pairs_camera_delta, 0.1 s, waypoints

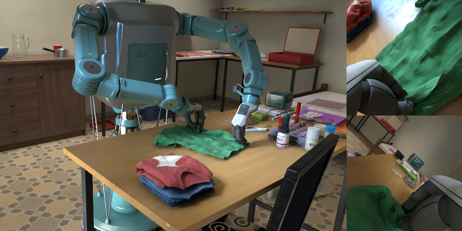R 89 47 1303, 20 85 49, 70 -48 53, 0, tips 13 45 121, 19 55 125, 4 55 125. L 252 87 1216, 15 86 50, 60 -48 65, 0, tips 15 -45 122, 16 -59 125, 4 -54 123. Base. Camera 440, 4 -96 -28

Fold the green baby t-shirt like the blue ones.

R: position x=-1 y=+0 z=-1 rotation rx=+0.0 ry=+0.0 rz=-0.1 grip=+1 thumb thumb_x=+6 thumb_y=+21 thumb_z=-11 index index_x=+1 index_y=-18 index_z=-8 middle middle_x=+1 middle_y=-9 middle_z=-4 | L: position x=+0 y=+0 z=+0 rotation rx=-0.1 ry=-0.1 rz=+0.2 thumb thumb_x=+3 thumb_y=-23 thumb_z=-12 index index_x=+3 index_y=+21 index_z=-9 middle middle_x=+0 middle_y=+4 middle_z=-2 | base forward=+0 left=+0 turn_left=+0.0
